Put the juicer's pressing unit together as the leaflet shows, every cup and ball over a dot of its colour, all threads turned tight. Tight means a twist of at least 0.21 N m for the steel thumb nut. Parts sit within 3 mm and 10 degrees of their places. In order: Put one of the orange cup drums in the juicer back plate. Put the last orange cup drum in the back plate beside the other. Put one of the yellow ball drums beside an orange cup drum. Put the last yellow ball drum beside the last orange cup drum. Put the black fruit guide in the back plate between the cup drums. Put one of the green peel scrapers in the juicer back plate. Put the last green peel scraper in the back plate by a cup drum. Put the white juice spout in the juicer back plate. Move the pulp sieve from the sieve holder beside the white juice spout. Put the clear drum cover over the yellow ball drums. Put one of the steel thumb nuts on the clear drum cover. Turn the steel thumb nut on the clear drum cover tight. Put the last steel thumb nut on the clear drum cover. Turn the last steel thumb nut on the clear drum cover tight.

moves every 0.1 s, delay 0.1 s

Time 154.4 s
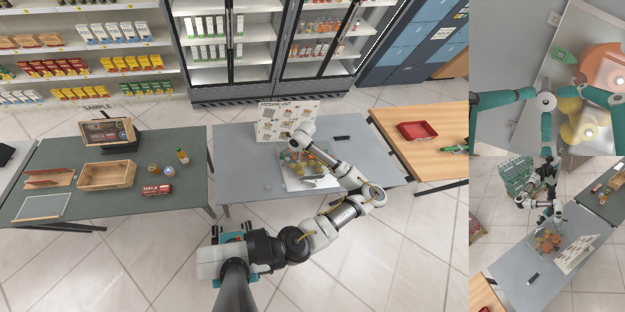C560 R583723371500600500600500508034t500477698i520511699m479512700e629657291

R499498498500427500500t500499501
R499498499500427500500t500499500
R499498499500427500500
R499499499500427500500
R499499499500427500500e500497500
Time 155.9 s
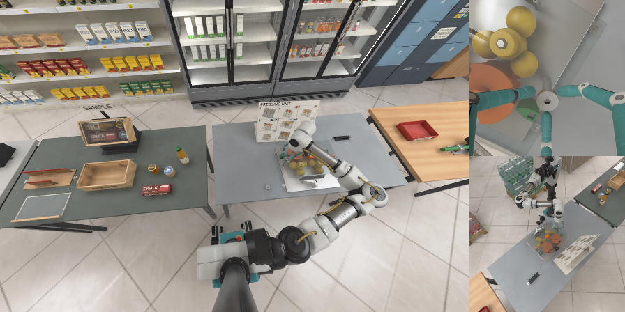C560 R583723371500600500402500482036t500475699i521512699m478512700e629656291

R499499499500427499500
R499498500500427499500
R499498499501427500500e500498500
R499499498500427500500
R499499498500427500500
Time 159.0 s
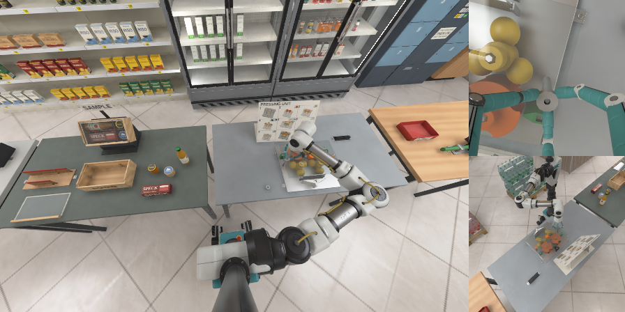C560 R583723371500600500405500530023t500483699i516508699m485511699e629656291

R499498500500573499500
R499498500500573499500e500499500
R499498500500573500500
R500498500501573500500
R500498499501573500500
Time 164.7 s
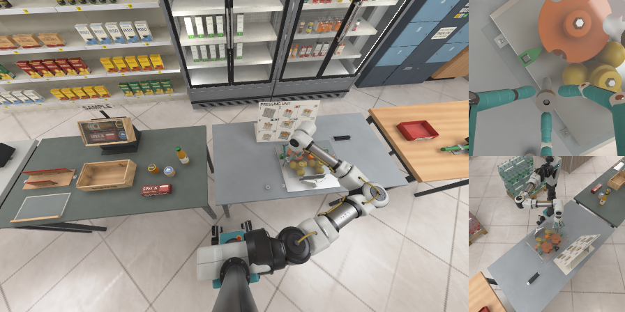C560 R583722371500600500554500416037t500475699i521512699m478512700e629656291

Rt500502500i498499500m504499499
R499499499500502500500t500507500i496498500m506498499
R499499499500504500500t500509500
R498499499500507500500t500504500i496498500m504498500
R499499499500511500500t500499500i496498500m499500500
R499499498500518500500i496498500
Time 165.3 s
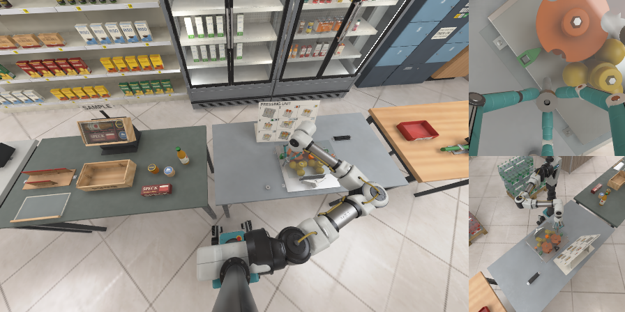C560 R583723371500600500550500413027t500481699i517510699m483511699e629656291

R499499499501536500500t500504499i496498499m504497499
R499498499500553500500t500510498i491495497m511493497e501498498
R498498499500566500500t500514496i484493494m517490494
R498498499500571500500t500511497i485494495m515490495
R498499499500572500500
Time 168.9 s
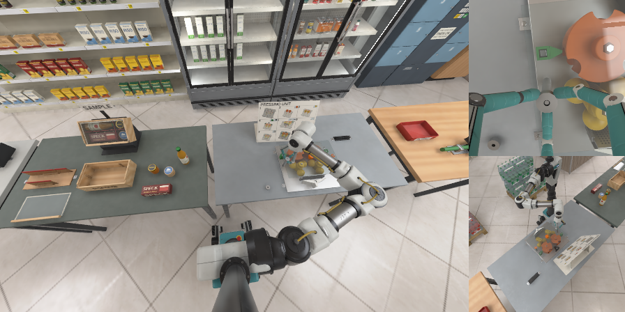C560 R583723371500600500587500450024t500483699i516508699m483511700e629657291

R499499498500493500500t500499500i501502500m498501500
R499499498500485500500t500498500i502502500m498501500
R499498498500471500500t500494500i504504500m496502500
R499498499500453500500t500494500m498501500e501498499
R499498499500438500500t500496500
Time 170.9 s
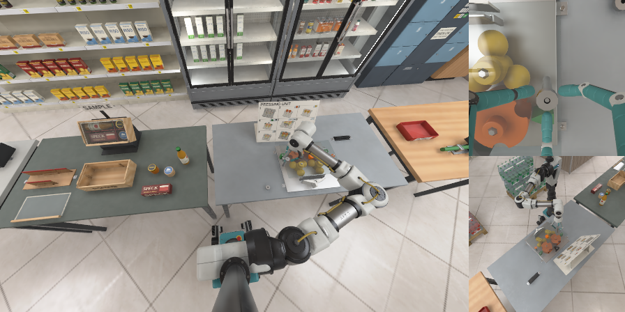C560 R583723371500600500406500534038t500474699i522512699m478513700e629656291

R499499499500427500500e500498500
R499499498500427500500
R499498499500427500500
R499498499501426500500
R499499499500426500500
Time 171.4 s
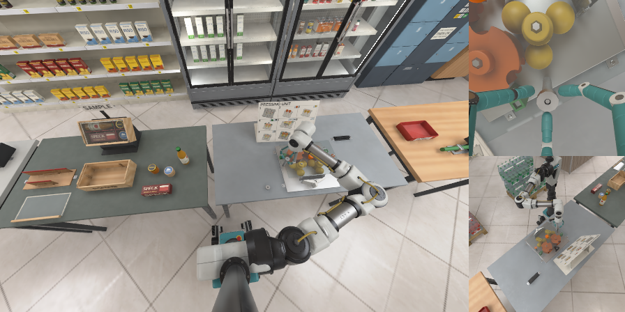C560 R583724371500600500426500433038t500474699i522512699m478513700e629656292

R499499499500427500500
R499498499500427500500e501497499
R499498499500427500500
R499498499500440500500
R499498498500463500500
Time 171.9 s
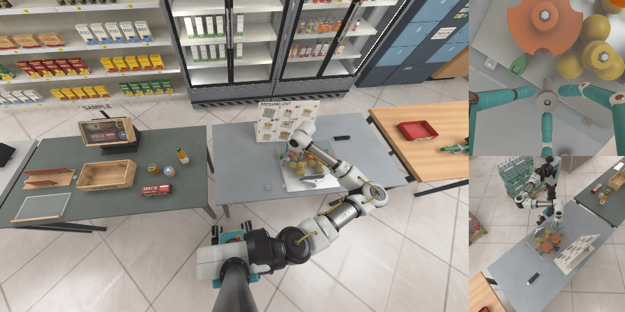C560 R583723371500600500525500403038t500474699i522512699m478513700e629656291

R499499498
R499499498500495500500
hold
hold
R499499499501501500500t500502500i498499500m503498500
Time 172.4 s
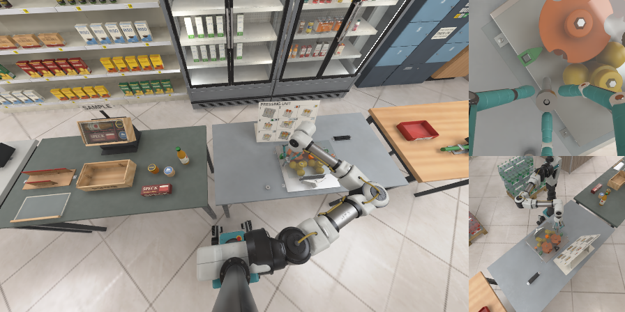C560 R583723371500600500555500417038t500474699i522512699m478513700e629656291

R499498499501503500500t500508500i493496500m508495500
R499498499500504500500i495497500m505497500
R499498499500506500500t500507498i491495497m509495497
R499499499500511500500t500513495i482490493m520489492
R499499499500518500500t500517493i477487490m524485489
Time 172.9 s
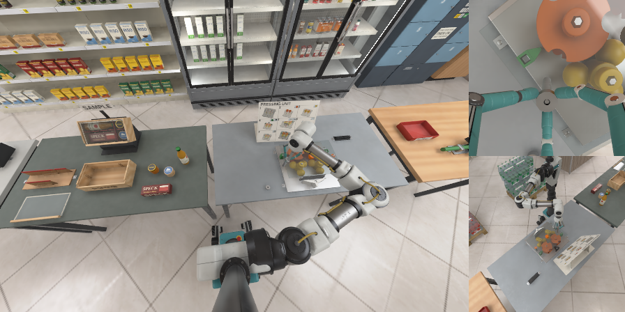C560 R583723371500600500550500414025t500481699i516509699m484510700e629656291

R499498499500535500500i478489491
R499498499500551500500t500515495m522485490
R499498499500562500500i478491491
R499498499500567500500i477491491m521484490
R499498499500568500500e501498498
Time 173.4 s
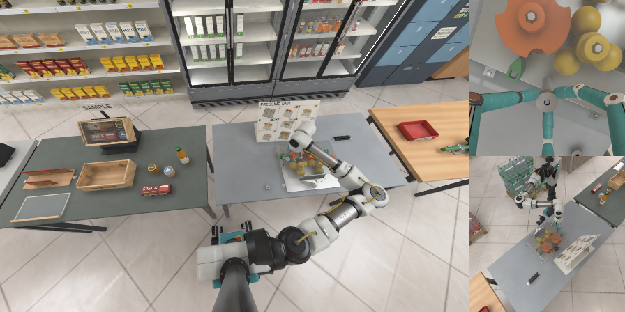C560 R583723371500600500489500401023t500483698i516507698m485510699e629656291

R499497499500569499500
R499497499500569499500
R499498500500569500500i477492491m521483490
R499498500501569500500
R499497500501569500500t500517494i473490489m524481488
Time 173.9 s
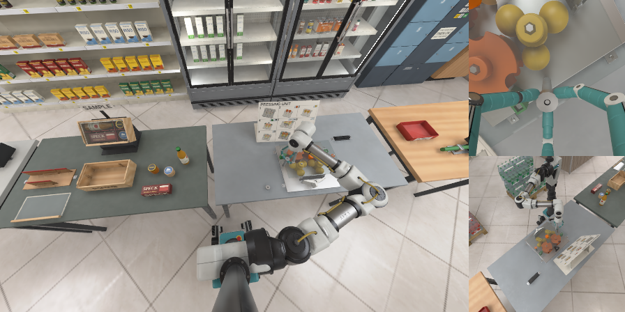C560 R583724371500600500410500457023t500483698i516508698m485510699e629656291

R499497500500569500500t500519493i469488487m527479486e500498500
R499497500500569500500t500522492i466487485m530478484
R499497500500569500500
R499497500501567499500m530478484
R500497500501558499500i466488485
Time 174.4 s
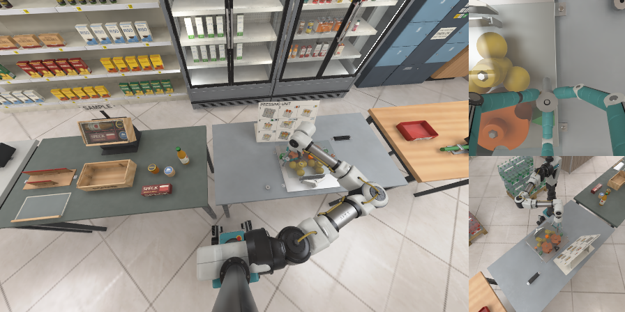C560 R583724371500600500416500555022t500483698i516507698m485510699e629656291

R499497500500548500500i465490485m528476485
R499497500500540500500i462493485m525474486
R499497500500537500500i461496485m523472486
R499497499500536500500
R499497499501535500500i460499485m522470485e502497497
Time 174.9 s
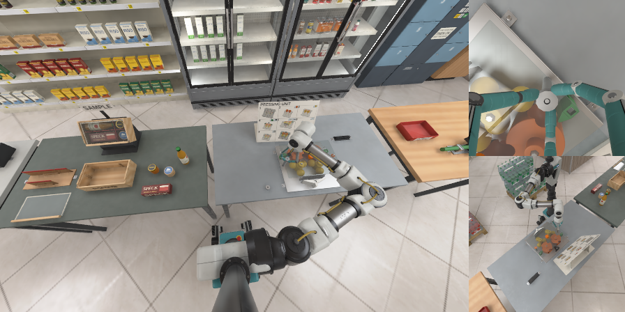C560 R583724371500600500469500595022t500483698i518502698m489513698e629657292

R499497500501529500500
R499499499500497500500t501522492i460502485m521467485
Rt501522492i459503485m520466484
hold
Rt501522492i460503485m521466484
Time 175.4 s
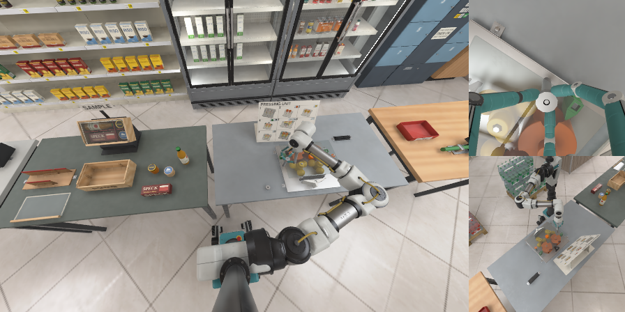C560 R583723370500600500482500598022t500483698i516503698m487512698e629656291

hold
Rt501522492i460504485m522465484
Rt501518494i468500489m521474488
R501498499t500507498i488499497m508490497
Rt500499500i501500500m499500500
R500497499t500499500i501501500m499500500
Rt500498500i500502500m498500500
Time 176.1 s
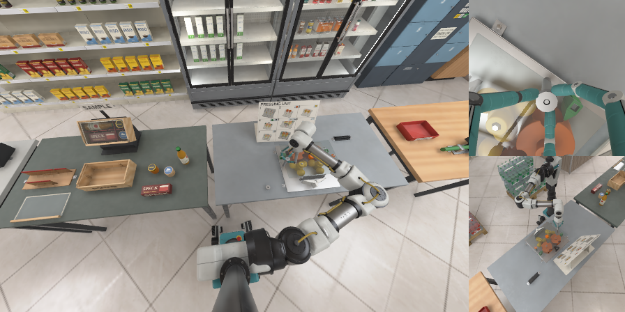C560 R583723370500600500481500598025t500481698i518503699m486513699e630656291

Rt500498500i500502500m498500500
Rt500495500i503505500m494502500
R499497499t500489501i509511500m489504500
R499494499t500491501i509512500m490503500
R499483499t500494501i506507500m493501500
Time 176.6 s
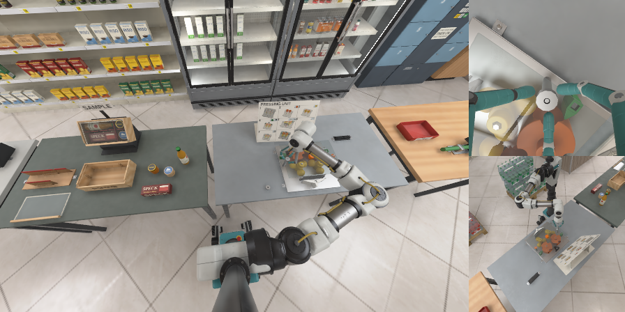C560 R583723371500600500481500598043t500472699i525512699m477516699e629656291

R499471498i501502501
R499464498
R499464498t500499500
R499474499
R499486499
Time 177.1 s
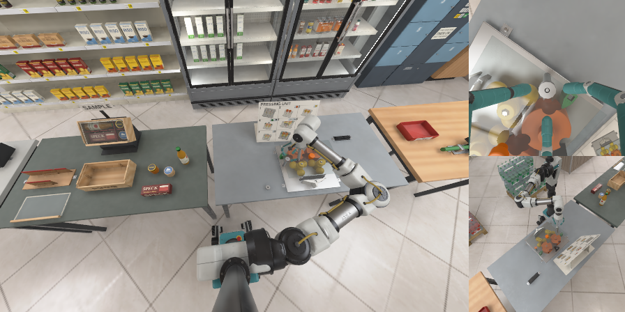C560 R583711370500600500481500598051t500469699i528516700m473516699e629654292

hold
hold
hold
hold
B495494501
B487483502
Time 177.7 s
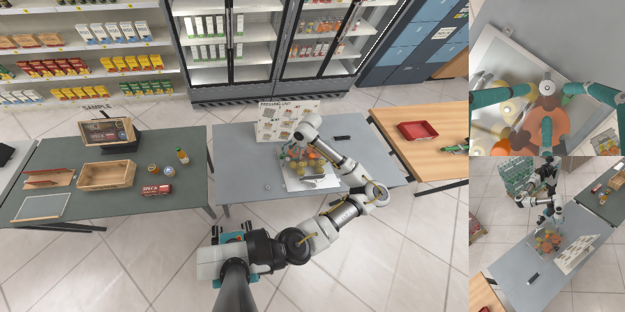C560 R583709370500600500481500598051t500468699i528516700m473516699e629653292

B477471503
R506500497501500500500 B471461503
B467456504
B467458504
B471464504
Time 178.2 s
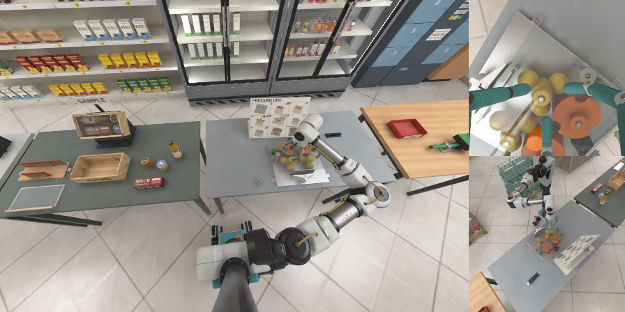C560 R585709371500600500481500598051t500468699i528516700m473516699e629653293

B478473503
B487486501
hold
hold
hold
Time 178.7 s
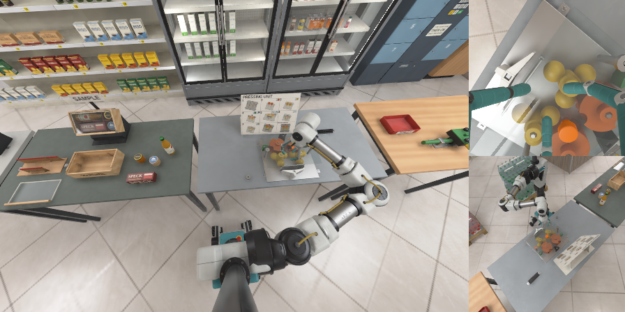C560 R580709370500600500481500598051t500468699i528516700m473516699e625653293

hold
hold
hold
hold
hold
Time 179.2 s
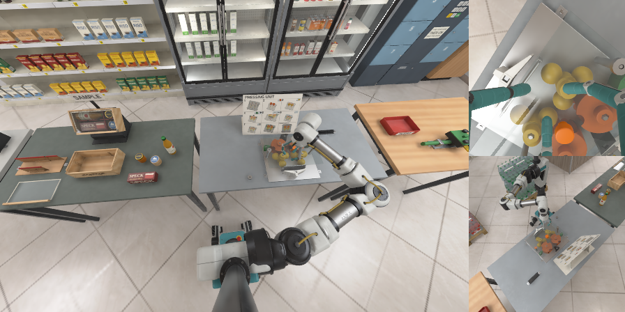C560 R583709370500600500481500598051t500468699i528516700m473516699e629653292

hold
hold
R488501495500492500500
R475505490500483500500
R458510484500470500500
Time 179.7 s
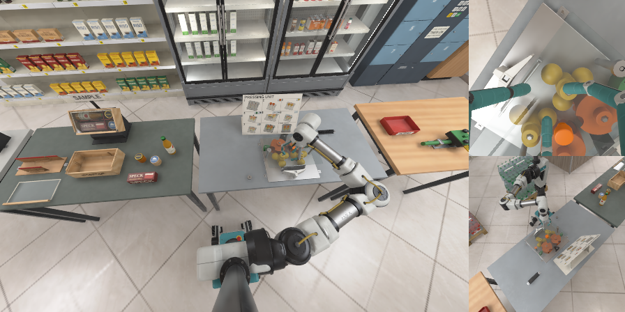C560 R581709370500600500476500597051t500468699i528516700m473516699e628653292

R444513479500461500500
R435516476500454500500
R431517474500451500500
R430518474499449500500e482507527
R430519473499449500500
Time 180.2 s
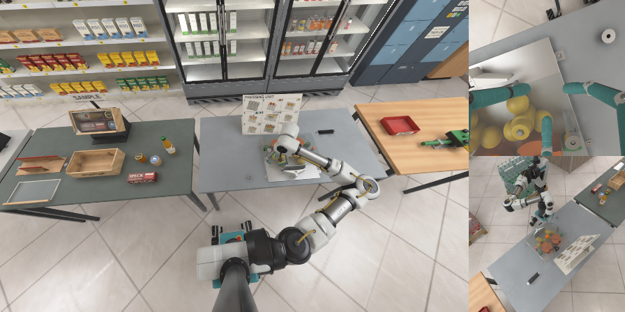C560 R557716361501600501424500566051t500468699i528516700m473516699e625656299

R430521474499449500500
R432526474499450501500
R439536477500453501500
R449545480500458501500
R467544486500469501500e484521512
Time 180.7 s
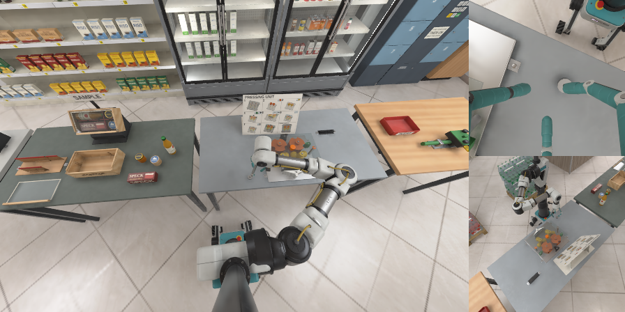C560 R529728351501600500400501497051t500468699i528516700m473516699e613662314

R482537492500481501500
R494523496500491500500
hold
hold
hold
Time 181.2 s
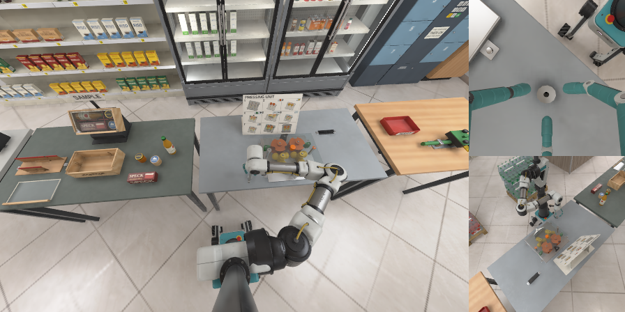C560 R523741349501600500403501474051t500468699i528516700m473516699e608668318

hold
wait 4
R500506500t500504500i495497499m504498500
R500513500
R500517500t500504500i495498500
R500516499501500500500t500504500i496498500m503498500
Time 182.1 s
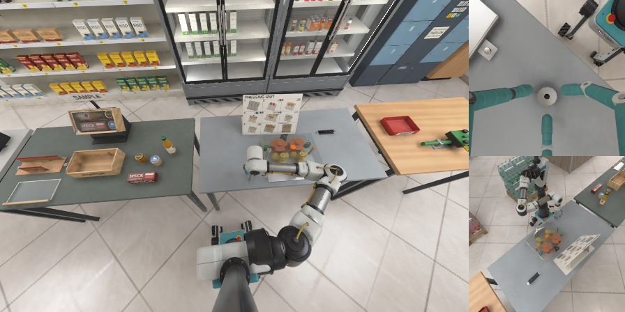C560 R523743349500600500403500474043t500472699i523513699m476514699e608669318

R499511499t500504500m503498500
R499505499t500504500i496498500m503498500
Rt500504500i496498500m503498500
Rt500504500i496498500m503498500
Rt500504500i496498500m503498500
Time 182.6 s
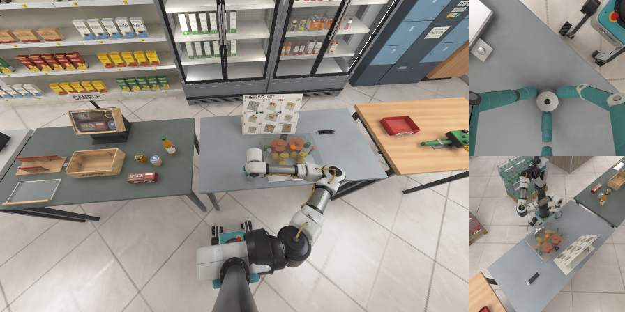C560 R523747349500600500403500474031t500478699i518511699m480511699e608672317

Rt500504500i496498500m503498500
Rt500504500i501500500m503498500
Rt500501500i499499500m501500500
Rt500505498i492495497m507496498
Rt500508497i485491495m512493496
Ri487492495
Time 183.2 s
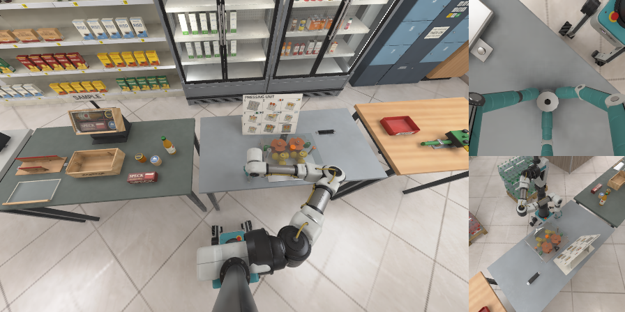C560 R523747349500600500403500474026t500481699i516510700m483510699e608672317

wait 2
Rt500508498
Rm512495496
hold
Rt500509497i487492495
Rm513494495
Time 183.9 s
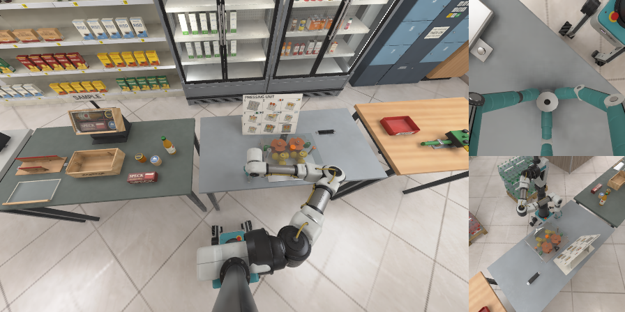C560 R523747349500600500403500474024t500482699i515509699m483509699e608672317

R499497499i486492495
R499489499500499500500i485491495m514493495
R500477500500498500500t500509497
R505460501500496500500
R512447504500493500500
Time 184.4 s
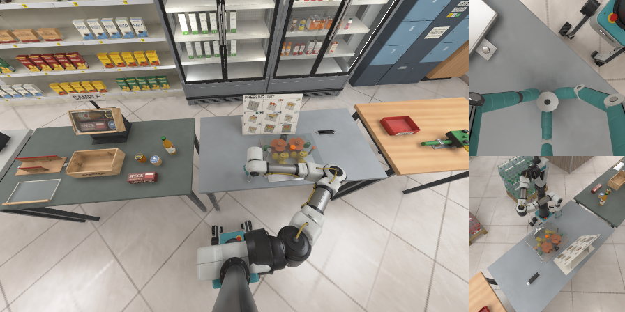C560 R523743349500600500404500473024t500482698i516509699m484509699e609670317

R525441509500490500500
R538442515500487500500t500511497i483490494m515493495
R552450520500485500500i482490493m516492494
R561460524499483500500e529478468
R567471526499483499500
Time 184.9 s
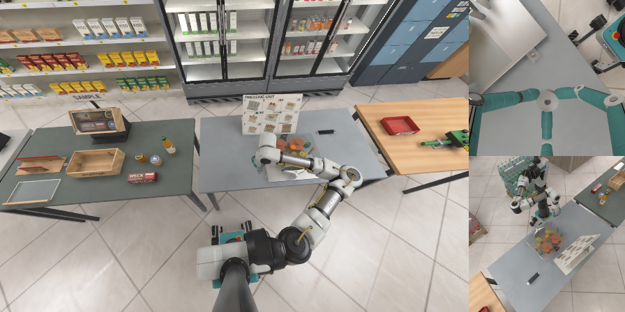C560 R538720355500600501410500457024t500483698i515509699m484509699e616659311

R570480528500482500500
R571487529500482499500
R573492529501482499500
R572495529501482499500
R573496529501481499500
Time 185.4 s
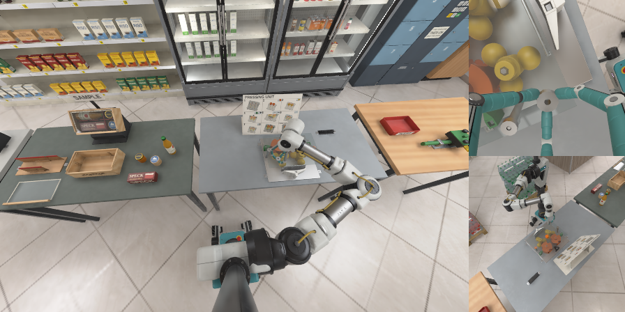C560 R568714368500600500424500435024t500483698i515509699m484509699e625655299

R573496529500481499500
R573496529500481499500e504497493
R573496529501482499500e501497499
R573496529501482499500e499498501
R572496529501482499500e495499508
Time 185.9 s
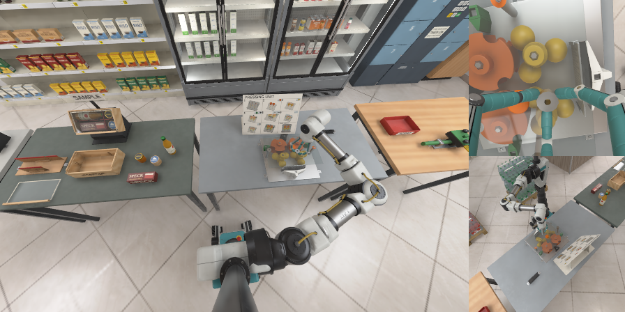C560 R600713381499600500445499417023t500483698i515509699m484509699e628654294

R571497528501482499500m517493494e491500516
R566498526501483499500e488500521
R558501523501485499500e486500523
R541507516501488499500e488502518
R524512509e492504513
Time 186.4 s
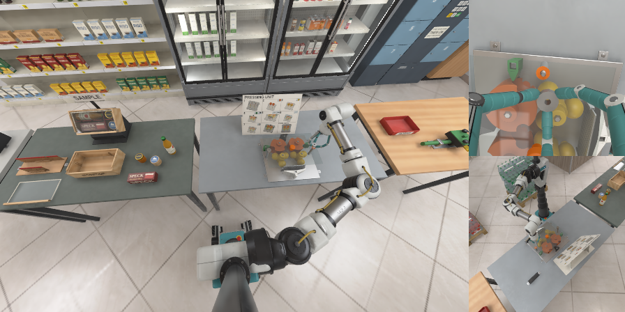C560 R629713392499600500467499406023t500483698i516509699m484510699e624654300

R510509503501496499500e496504507
R503505500e498502504
R499500499
hold
hold
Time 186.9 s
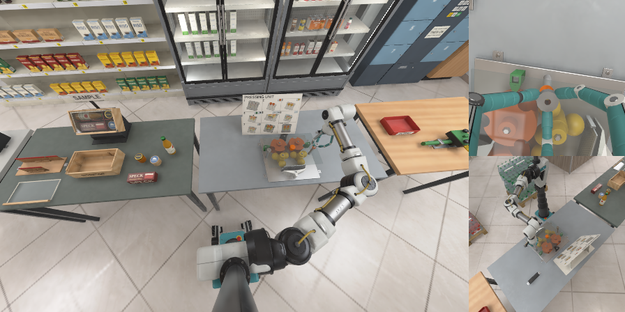C560 R634716394500600500472500404023t500483698i516509699m484510699e623654302

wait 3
R499500499
R499503499
R498505499
R498505499
R498505498
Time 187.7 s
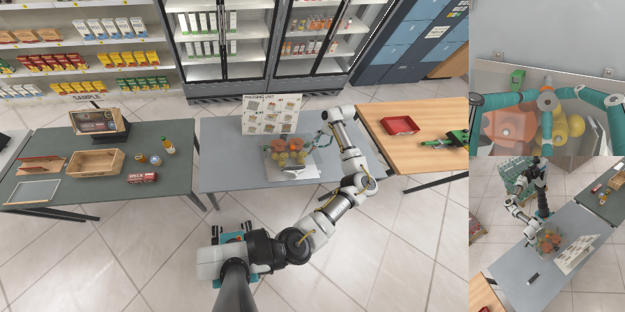C560 R634717394500600500471500404023t500483698i516509699m484510699e623655302

R499505498
R499505498
R499505498
R499505499
R499504499
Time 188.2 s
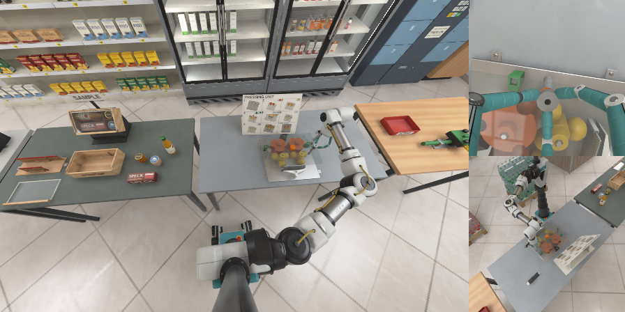C560 R634720394500600500471500404023t500483698i516509699m484510699e623656301

R499502499
hold
hold
R499500499500524500500
R499500499500547500500
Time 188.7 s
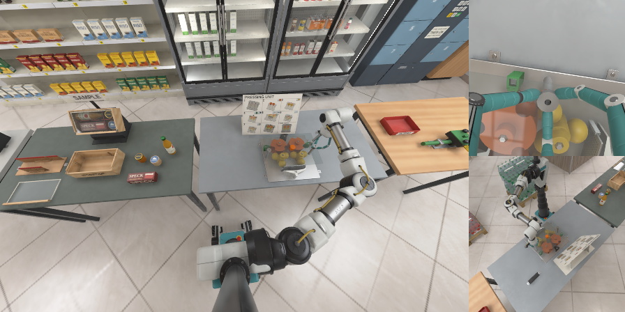C560 R634722394500600500471500404023t500483698i515510699m484510699e623656302

R499500499500565500500
R500500499500570500500t501509497i480491492m516491494e498500503
R500500499500572500500
R500500499500572500500
R499500499500572500500
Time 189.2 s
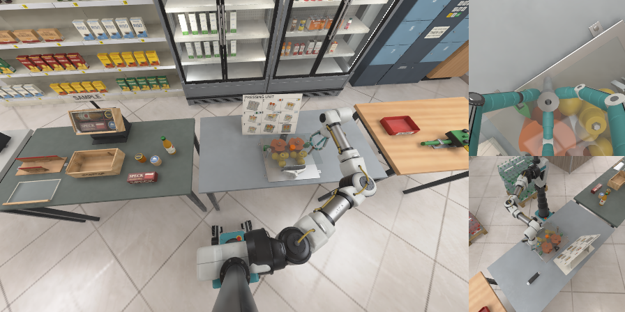C560 R634722394500600500409500459024t500483698i516510699m485511698e623656302

R499500499500572500500
R499500499500573500500e498501502
R499500499500573500500t501509498i479492493m514491495
R499500499500573500500
R499500499500572500500
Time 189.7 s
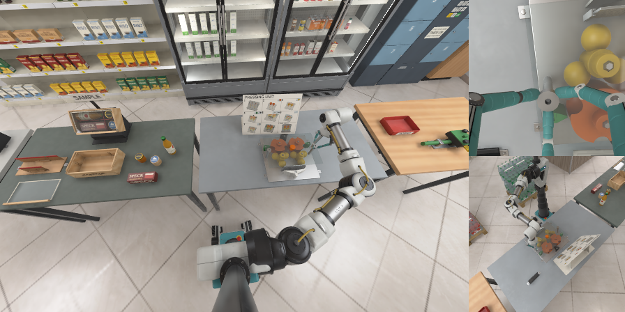C560 R634722394500600500420500560023t500483698i517509699m485510698e623657302

R499500499500572500500
R499500499500572499500e498502502
R499500499500573499500
R499500499500573500500
R499500499501572500500e500500501
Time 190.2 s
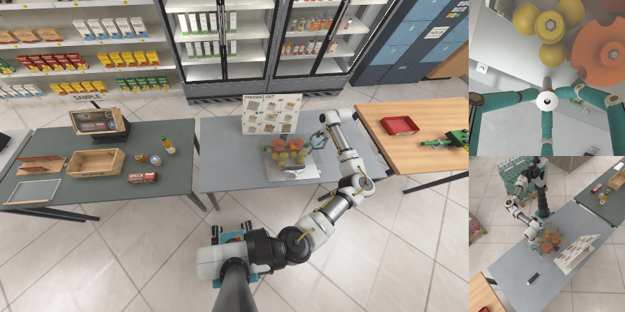C560 R634722394500600500515500599024t500482699i516509699m485509698e623658302

R499500499501572500500
R499500499500572500500t501511497i479493492m514493495
R499500499500573500500
R499500499500573500500
R500500499500573500500e498501502
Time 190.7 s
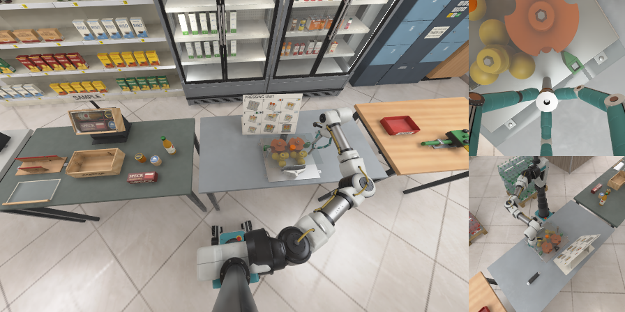C560 R634722394500600500594500534023t500482699i514509698m483508698e623658302

R499500499500572500500t501511497i481491493
R499500499500572500500
R499500499500572499500
R499500499500569500500
R499500499500549500500t501510497i482490493m517494495
